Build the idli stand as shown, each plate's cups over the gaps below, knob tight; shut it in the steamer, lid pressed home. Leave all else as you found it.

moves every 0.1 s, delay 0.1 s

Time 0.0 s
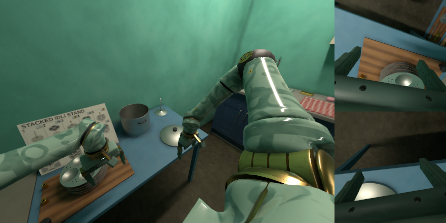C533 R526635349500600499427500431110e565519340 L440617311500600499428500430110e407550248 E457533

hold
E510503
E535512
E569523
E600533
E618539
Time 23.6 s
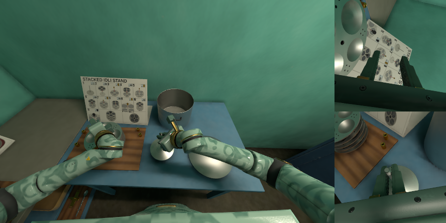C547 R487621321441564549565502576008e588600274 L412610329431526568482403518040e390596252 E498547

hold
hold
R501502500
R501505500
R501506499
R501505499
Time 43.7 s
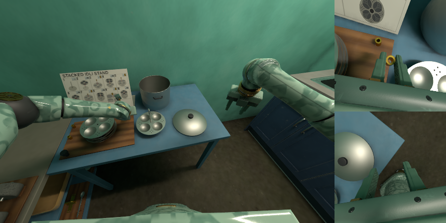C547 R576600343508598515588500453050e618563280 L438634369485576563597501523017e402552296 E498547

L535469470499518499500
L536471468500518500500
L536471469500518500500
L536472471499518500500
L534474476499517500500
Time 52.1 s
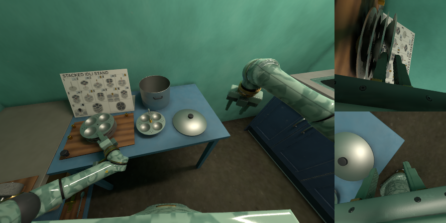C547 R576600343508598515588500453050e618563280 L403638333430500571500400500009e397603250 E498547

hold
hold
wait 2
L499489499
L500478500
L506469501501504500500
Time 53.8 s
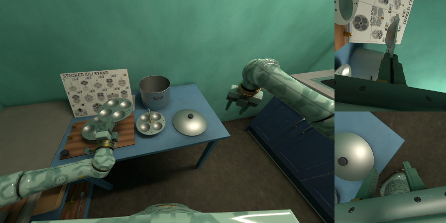C547 R576600343508598515588500453050e618563280 L428613339485500599500400500003e378583254 E498547

L553493508501520500500e508498518
L556497509500518500500e515504522
L554500508500515500500e517507522
L542501506500511500500e516506518
L529500504500508500500
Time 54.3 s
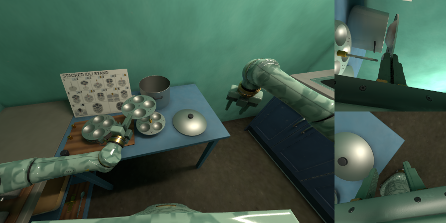C547 R576600343508598515588500453050e618563280 L454610343519500598501400500003e383582263 E498547

L515499501
hold
L500499500501500499500
hold
hold
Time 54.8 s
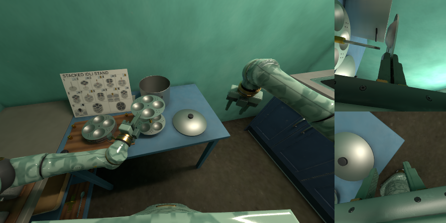C547 R576600343508598515588500453050e618563280 L462611345526500596500400500003e386583267 E498547

L500505499
L501510498
L501513498
L500513499
L500513500
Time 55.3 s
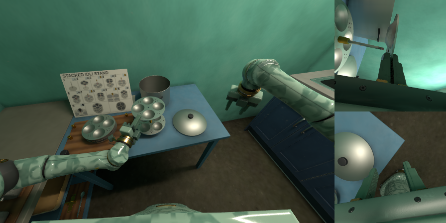C547 R576600343508598515588500453050e618563280 L462614344526500596500400500003e387585266 E498547

L500513500
L500512499
L500510499
L500506500
L500503500
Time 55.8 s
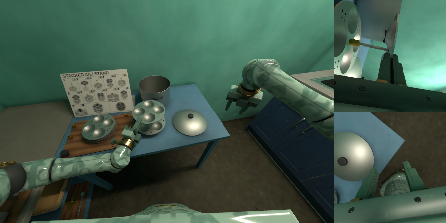C547 R576600343508598515588500453050e618563280 L462621344526500596500400500003e389588266 E498547

hold
hold
hold
L500510499
L500522499e509508502
L500532499500499500500
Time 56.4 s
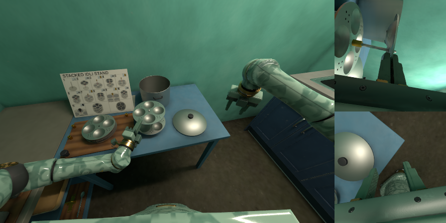C547 R576600343508598515588500453050e618563280 L462624344526500596500400500003e390589265 E498547

L501535500
L501530499
L500520499
L500511499
L500504500500500500511
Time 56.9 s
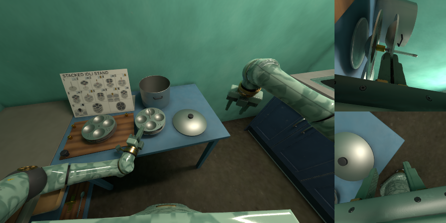C547 R576600343508598515588500453050e618563280 L463639344525500597500400500003e397595265 E498547

hold
hold
hold
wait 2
L497499491
L495499482500500500520
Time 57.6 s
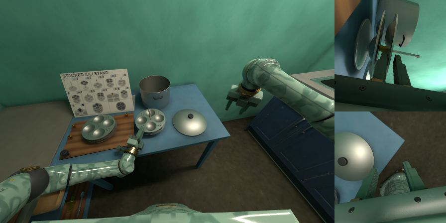C547 R576600343508598515588500453050e618563280 L463640344525500597500400500014e398596265 E498547

L492496477499500502500
L489492480497501506500e480488493
L486486493493502512500e475476502
L483480509490502518500e473466509
L480474518487503524500e474457514
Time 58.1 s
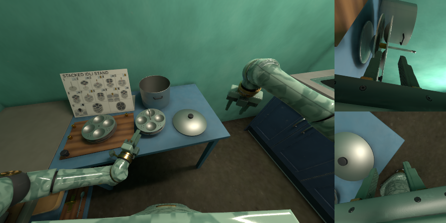C547 R576600343508598515588500453050e618563280 L458637336526508596509401505034e389591261 E498547

L479472521486504527500e477452516
L478476523485504528500e484452519
L477482526485504529500
L476493529484504529500
L474503534484503528500
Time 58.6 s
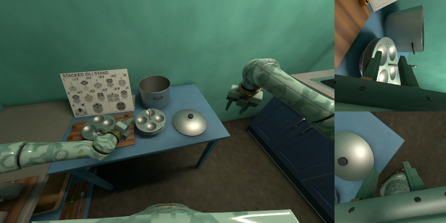C547 R576600343508598515588500453050e618563280 L446625347520543588554420527034e379567270 E498547

L476514536485503526500
L477521537486503525500
L478526537487503524500e536484536
L478528537487502523500e542490535
L478526536488502522500e543502529
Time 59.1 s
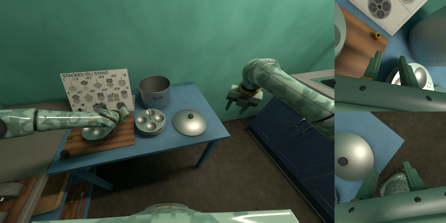C547 R576600343508598515588500453050e618563280 L433633367498569572585463538034e390554287 E498547

L480525532489502520500e542513522
L485519524491502516500e536515515
L491514515494501511500e528512509
L496507506
L499503501499500502500
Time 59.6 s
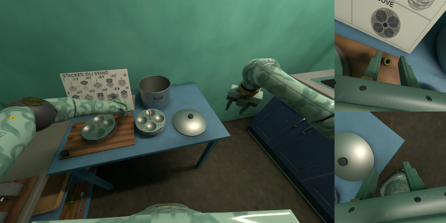C547 R576600343508598515588500453050e618563280 L424644383477576560592498538034e410558298 E498547

hold
hold
hold
hold
L500509498
L501517498500500499500
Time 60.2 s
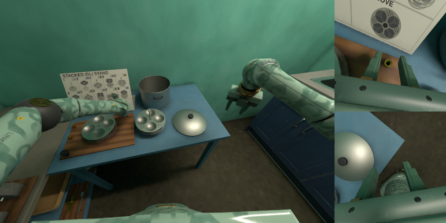C547 R576600343508598515588500453050e618563280 L424645383475577559592500538034e412559299 E498547

L501519499
L501515500e505518496
L501510499
L499505499
hold
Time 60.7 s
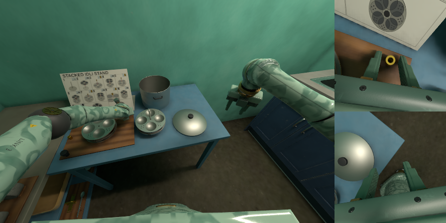C547 R576600343508598515588500453050e618563280 L424653383476577559592500538034e414566297 E498547

hold
L501499500500500500466
hold
L500500499
hold
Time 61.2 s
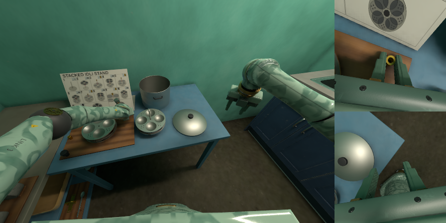C547 R576600343508598515588500453050e618563280 L424653383476577559592500538016e415567297 E498547

hold
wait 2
L500490500
L501479499
L504467495500502500500
L510459490500505500500
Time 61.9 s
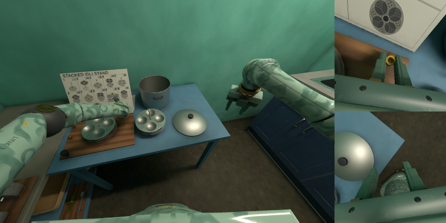C547 R576600343508598515588500453050e618563280 L425647382476577559593499538016e412564297 E498547

L519460483500509500500
L528466476500513500500
L533472471500515501500
L535474468500516500500e485479494
L536476468500516500500
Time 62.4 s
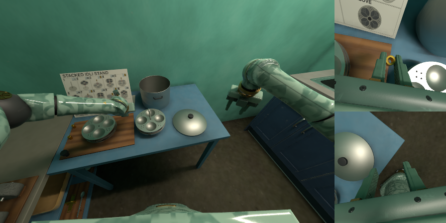C547 R576600343508598515588500453050e618563280 L438629371488576563598500518016e400550295 E498547

L536476467500517500500
L536476468500517500500
L536476468500517500500
L536477470500516500500
L535479476500515500500
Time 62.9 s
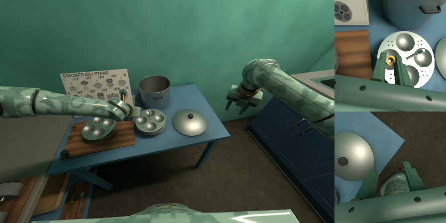C547 R576600343508598515588500453050e618563280 L457617354508576564599500488016e395542292 E498547

L531485493500512500500
L524491510500508500500
L516496517
L510498518
L504499511
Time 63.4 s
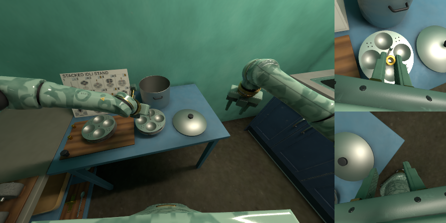C547 R576600343508598515588500453050e617563280 L470611355517576562596500473016e400537295 E498547

hold
hold
L502500507
L504502514
L505505513
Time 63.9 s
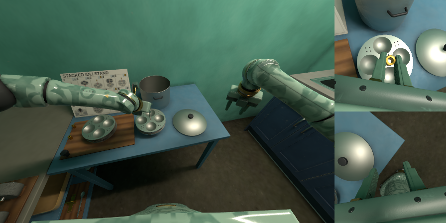C547 R576600343508598515588500453050e618563280 L471611360517576562596500473016e402537297 E498547

L503508509
L501511504
L500512501
L500511499
L500510499
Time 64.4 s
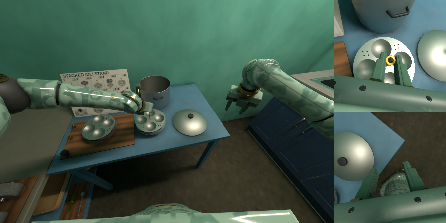C547 R576600343508598515588500453050e618563280 L472617363517576562596500473016e406541298 E498547

L500506500
L500503500
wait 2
L500499499
hold
L500501499
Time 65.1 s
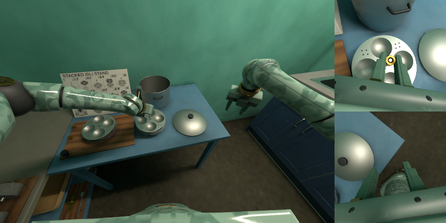C547 R576600343508598515588500453050e618563280 L472619363517576562596500473016e406543299 E498547

L500509499
L500520500
L500530500
L500535499
L499531499
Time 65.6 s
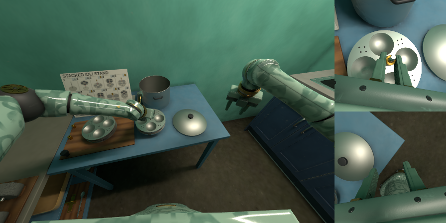C547 R576600343508598515588500453050e618563280 L472629363517576562596500473016e408549299 E498547

L499520499
L500510499
L500504499500500500516
hold
hold
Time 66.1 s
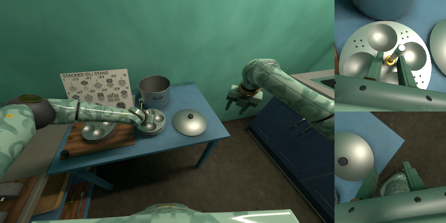C547 R576600343508598515588500453050e618563280 L472637363517576562596500473032e410556299 E498547

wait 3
L498495492
L494490482500500500492
L490486471502497498500
L485485464505493495500
L482490466509487489500
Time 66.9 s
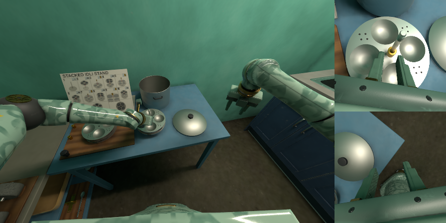C547 R576600343508598515588500453050e617563280 L469634356517575563597499475024e403555296 E498547

L480495472512482485500
L479498476514479482500e477535470
L478498477516477481500e483537469
L477499476517476480500e488539468
L476499477517476481500
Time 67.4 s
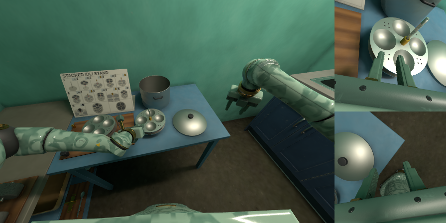C547 R576600343508598515588500453050e618563280 L459631341511556582597476504024e389569281 E498547

L476499480516476481500
L475500483516476481500
L474501487517476481500
L474500490517476481500
L473501494516476481500
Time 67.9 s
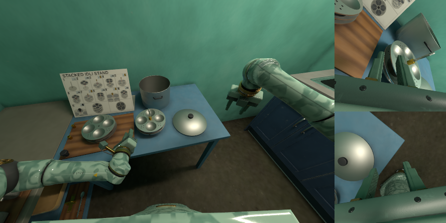C547 R576599343508598515588500453050e618563280 L446630331486530595574440530024e388587265 E498547

L473501497516476481500e513523481
L473501501516477482500
L474501504516477482500
L474502506515476481500
L474503507515476481500
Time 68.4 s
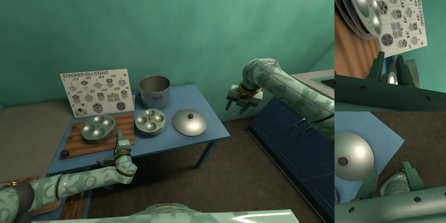C547 R576600343508598515588500453050e618563280 L432631331453512588534411531024e395599255 E498547

L475503508515477482500
L477503507514479483500
L482502505511484486500
L488502503508489491500e511504503
L494501502504494495500
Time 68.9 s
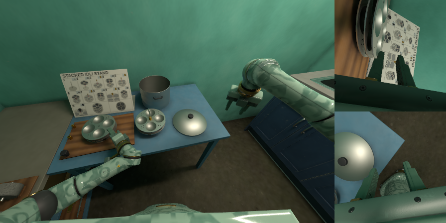C547 R576600343508598515588500453050e618563280 L419632334426511567495401512024e407608252 E498547

L498500501
hold
hold
L499507501501500502500
L497515502503500503500
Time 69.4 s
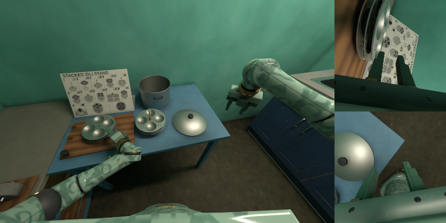C547 R576600343508598515588500453050e618563280 L417633335423512563490401508024e408608253 E498547

L495519503503500504500
L493519505502500504500
L490513508
L488505510501500500500
L487500510
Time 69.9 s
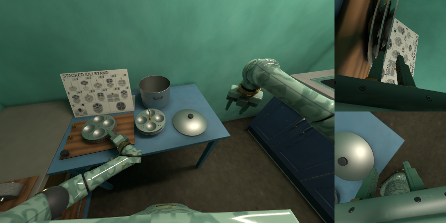C547 R576600343508598515588500453050e618563280 L414641337423505563496400504024e411609255 E498547

L489499508
L494500505
L498500502500501500490
hold
hold
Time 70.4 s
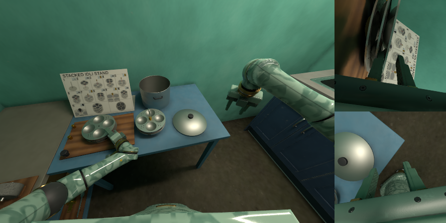C547 R576600343508598515588500453050e618563280 L410642341423505563496400503023e410607257 E498547

hold
L500499500499500500486
hold
hold
hold
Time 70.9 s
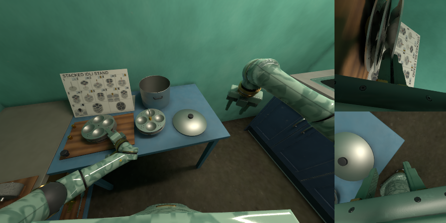C547 R576600343508598515588500453050e618563280 L410642341423506564496400504003e409607257 E498547

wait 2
L499489499502499501500
L500478499503500502500
L506468500503504503500e485493499
L514464501503509503500e480490500
L522467502502515502500
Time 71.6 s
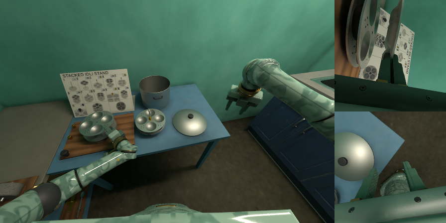C547 R576600343508598515588500453050e618563280 L412632341426502567498400501003e406606256 E498547

L528475502501519501500
L531478503501522501500
L533479503501523501500
L533479502501523501500
L534480501501522500500e482479509
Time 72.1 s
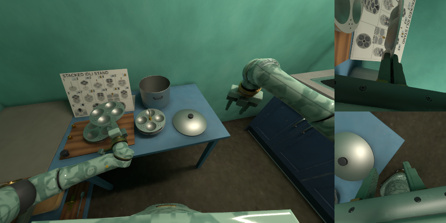C547 R576600343508598515588500453050e618563280 L427619342455501589500400500003e394598257 E498547

L537481500501522500500e485479511
L542482500501523500500e490482512
L548487500500522501500e499489514
L554493500500519501500e508496517
L556497499501517500500e516502518
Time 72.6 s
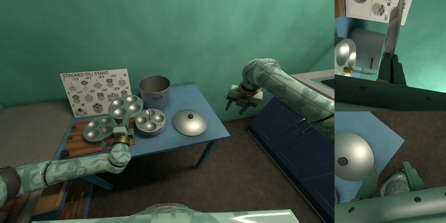C547 R576600343508598515588500453050e618563280 L450611343494500600500400500003e388589263 E498547

L553499499501515500500e519504517
L543500499500511500500e517504514
L529501499500507500500e512503510
L515500499501504500500
hold
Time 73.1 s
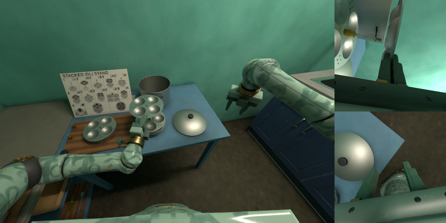C547 R576600343508598515588500453050e617563280 L471611342514500599500400500003e396590271 E498547

hold
hold
L501505499
L502510499
L502513499
L501513499
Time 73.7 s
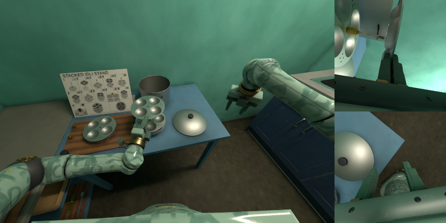C547 R576600343508598515588500453050e618563280 L472613342515500599500400500003e398591271 E498547

L500513499
L500513499
L500512499
L500510499
L500506500
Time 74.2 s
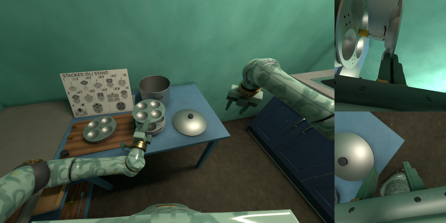C547 R576600343508598515588500453050e618563280 L473620342515500599500400500003e400594269 E498547

L500503500
hold
hold
hold
L500506499
L500514499e504501501
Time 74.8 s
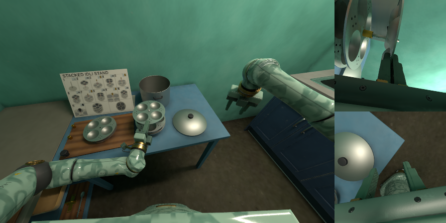C547 R576600343508598515588500453050e618563280 L473622342515500599500400500003e400595269 E498547

L500520499500501500500e506503501
L500521500
L500519499
L500512500
L500506500
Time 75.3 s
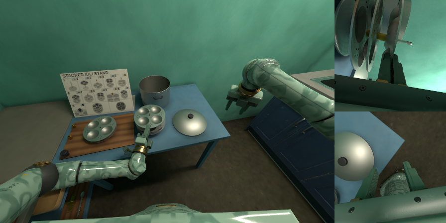C547 R576600343508598515588500453050e618563280 L473632342515500599500400500003e404597269 E498547

L500503500500500500511
hold
L500500499
hold
hold
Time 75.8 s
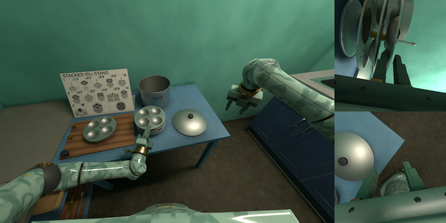C547 R576600343508598515588500453050e618563280 L473634342515500599500400500014e404598268 E498547

hold
L498499489
L495498479499500501520
L488498474498500502500
L479498477496499504500
L465499487492499509500e468479493
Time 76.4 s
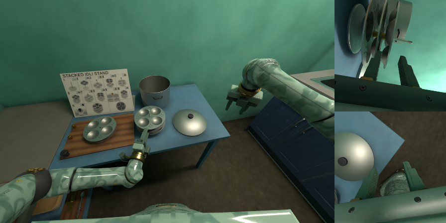C547 R576600343508598515588500453050e617563280 L469633333515503599502400503034e400598265 E498547

L452499498489500513500e460467497
L445499504487500515500e459461496
L444500504487500515500e462459493
L443499504486499515500e466458491
L443500504486499515500e471460489
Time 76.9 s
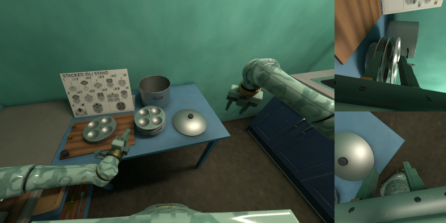C547 R576600343508598515588500453050e618563280 L443633332511527596526406524034e381581261 E498547

L443500506486499516500e475462488
L442501507486500516500e480465487
L443503508486500515500e485469489
L443504509487499515500
L443505511487499515500
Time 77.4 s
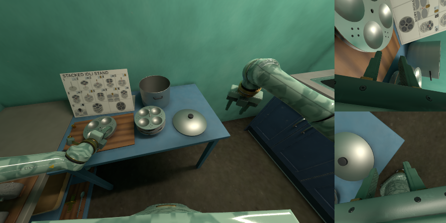C547 R576600343508598515588500453050e618563280 L412634336499552585550426546034e368562254 E498547

L444506512486499515500
L444506514486499515500
L445507515487500514500
L445509517487500515500e505489517
L446509517487500515500
